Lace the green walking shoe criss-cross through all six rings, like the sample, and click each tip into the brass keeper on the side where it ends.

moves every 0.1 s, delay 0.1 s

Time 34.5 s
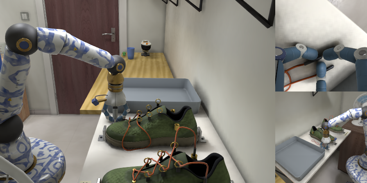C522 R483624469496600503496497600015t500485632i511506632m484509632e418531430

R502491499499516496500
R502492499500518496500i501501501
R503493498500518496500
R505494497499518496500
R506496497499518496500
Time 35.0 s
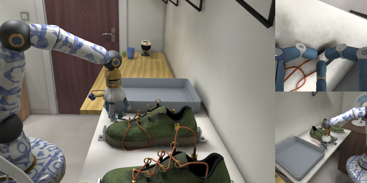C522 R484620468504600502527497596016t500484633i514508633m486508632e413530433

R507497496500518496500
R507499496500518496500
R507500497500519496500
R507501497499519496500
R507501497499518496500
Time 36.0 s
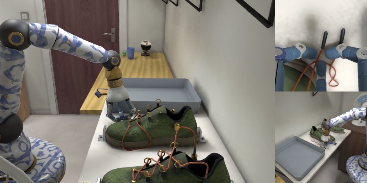C522 R491620465517598492581491557016t500484633i514508633m486508632e412529435

hold
hold
hold
hold
hold
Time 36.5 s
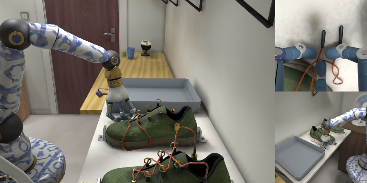C522 R491620465518598492582490556016t500484633i514508633m486508632e412529435

hold
hold
hold
R500503501501499500500
R501506501501498499500
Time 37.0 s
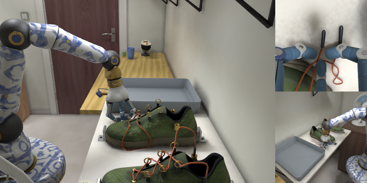C522 R491620465518598492582490556016t500484633i514508633m486508632e412529435

R501509501502498499500
R501510501503498499500
R501509500503497499500
R500508500502497499500
R500505500502498499500
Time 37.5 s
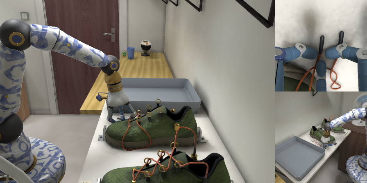C522 R492625466520598498579486560016t500484633i513508632m486508632e412529435

R500505500502498499500i501500500
hold
Rt500499501
Ri503499502
Rt500498502
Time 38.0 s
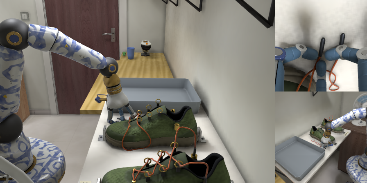C522 R492625466521598500578483561015t500485631i512509631m486508632e412529434

Ri504499502
Ri504499502
R500503500t500498503
R499501500t500500502i501498502m502499501
Rt500503501i498497501m503498500
Rt500504500i496497500m504497500
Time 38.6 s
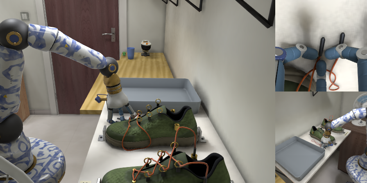C522 R492625466521598500578483561013t500486632i512507633m487508633e411529434

Rt500501500i499499499m501499499
Rt500502499i497498498m504498498
Rt500503498i496498497m504497497
Ri496498498
R501499500
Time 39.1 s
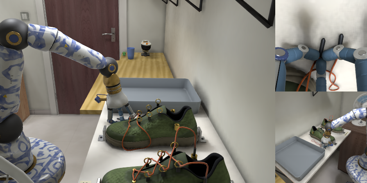C522 R491625466521598500578483561005t500488632i509506631m493504630e411529434

R501496500
R500491500t500502499i497498499m500500501
R499487500t500501500i499498500m499501502
R499489499i499498499m499501501
R500493499t500502500m500501501
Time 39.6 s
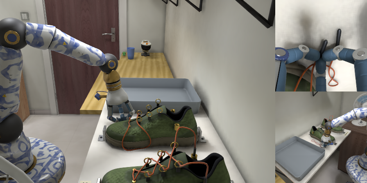C522 R491620465521598500578484561004t500489632i509506632m493504631e409529435

R501496500
hold
hold
Rt500502499i497497499m500499500
hold
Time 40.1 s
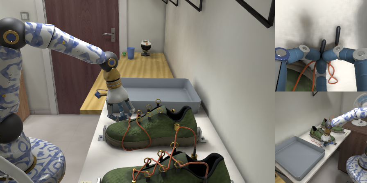C522 R492620465521598500578484561004t500490632i509506632m493505631e409529435

R500498500499494500500
R500496499498488499500
R501493498498484499500
R502490497498483499500m501500500
R503489496498482498500i498498498
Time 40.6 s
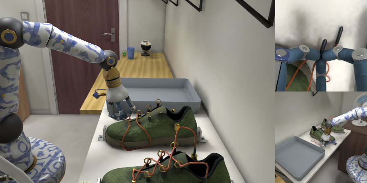C522 R492617465522598502563485576003t500489633i508506633m493504631e407528435

R502488495497482498500m500500501
R502488494497482499500i499498499
R502488494497482499500m499501501
R502488493497481499500t500501499
R501488493498481499500
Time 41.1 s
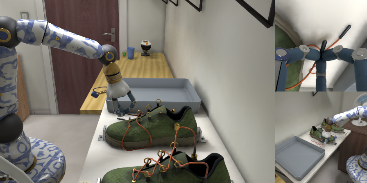C522 R493610462524597505532488594003t500489633i508506633m493504632e404527434

R502489492498482498500
R502490492497482498500i499499499
R502490491497482499500
R502490491497482499500
R502491490498482499500
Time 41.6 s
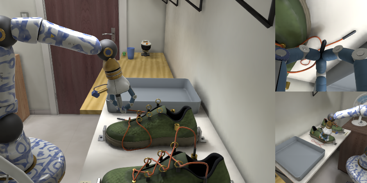C522 R495605457524597509499491600004t500489633i508506633m493504632e401527434

R502491490498481499500
R503491490497481499500
R503491490497482498500
R503491490498482498500
R503491490498482499500
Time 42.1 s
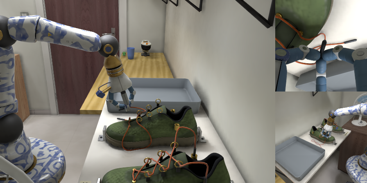C522 R496600452523596513465496593004t500489633i508506633m493504632e401527433

R504492490497481499500
R505493490497481499500
R505493490497482499500
R506494489498482498500
R508494490498482498500
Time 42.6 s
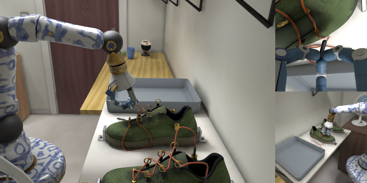C522 R499596447520597516435501576004t500489633i508506633m493504632e404528431

R509495491497482499500e512503488
R510497492497482499500
R511498492498482498500
R512499495498482498500
R513500495497482498500
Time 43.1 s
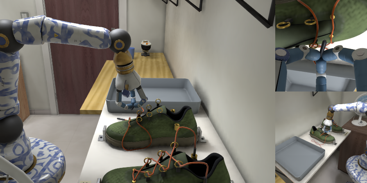C522 R505595443517597518411507546004t500489633i508506633m493504632e412530425

R513501496497481499500
R513502497498482499500
R512502497498484498500
R509501498498486498500
R506501499499492499500
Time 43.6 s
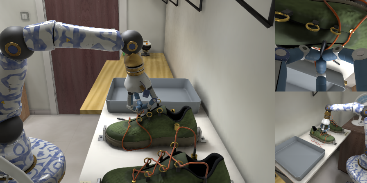C522 R510595441514597518402510519004t500489633i508506633m493504632e420533420

R504501499
R502500499500500500500
hold
hold
hold
R502501500
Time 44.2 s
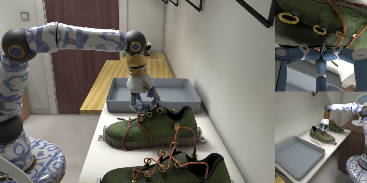C522 R512596441514597519402511517004t500489633i508506633m493504632e422534419

R504502500
R506502500
R506502499
R504502499
R503501499
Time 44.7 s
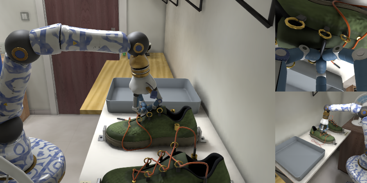C522 R514597441514597519402510517004t500489633i508506633m493504632e424536419

hold
hold
hold
R500500498
R501500496499500500500
R501500494498501500500
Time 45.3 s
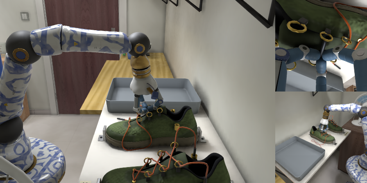C522 R515597440514597518402511517004t500489633i508506633m493504632e425536418

R501499493496502500500
R501498493494503501500
R501498493492504501500
R501498493491505501500
R501496494490506502500
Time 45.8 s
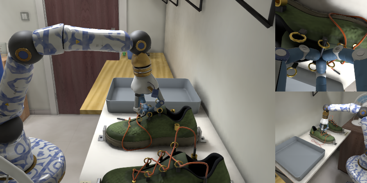C522 R515596435513599504403512522004t500489633i509506633m493504632e426536421

R501496494491506502500
R501497495492505501500
R500498497495503501500
Rt500501500
Ri501500500m499501501
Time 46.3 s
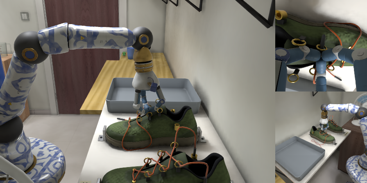C522 R516595433511599494404512527003t500490632i508505632m492505632e428537423

hold
hold
hold
Ri501500501
Rt500496500i505501501m496502500
Rt500494500i507503501m495502500
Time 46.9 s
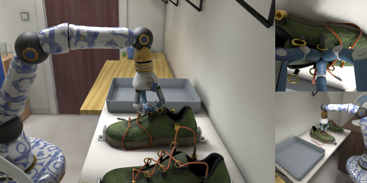C522 R516595433511599494404512527006t500489633i509506632m491506633e428537423

Ri508503500
Rt500498500m498501500
hold
R500498499i503500501
R500495499
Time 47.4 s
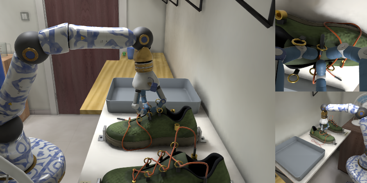C522 R516595433511599494404512527017t500485633i516509632m487507633e428537423

R499492498i498499500
R498490497i497499500
R498490495
R498491495
R498493496i499500500
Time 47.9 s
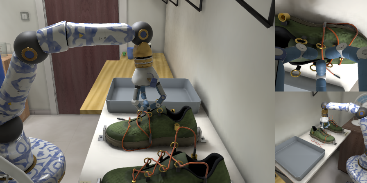C522 R515590431511599494404512527015t500485633i514508633m487507633e428536423

R499495497
R500498498
hold
hold
hold
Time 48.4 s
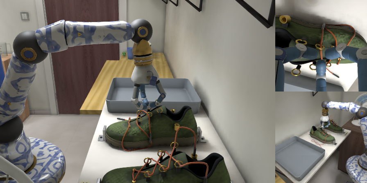C522 R515589431511599494404512527015t500485633i514508633m487507633e428536423

hold
R500499499504504501500t500501500i498499500m501500500
R500499497508509503500t500502499i497499498m503499498
R500499494511512505500t500501500i499499500m501499500
R501499493512513505500
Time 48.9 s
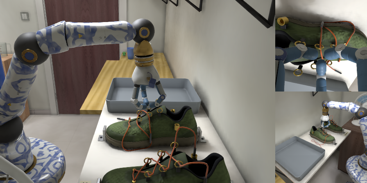C522 R515589429506600505409503541012t500486632i512507632m488507632e430538421

R501500493512513505500
R500501492512514505500
R500503492512514505500
R500503492513514505500
R500504493513513505500
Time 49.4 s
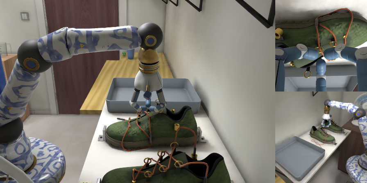C522 R515590426501596527423483561012t500486632i512507633m488507633e434542414

R500505494512513505500
R500505494512513505500
R500505494512513505500
R500506494512514505500
R500506495512514505500
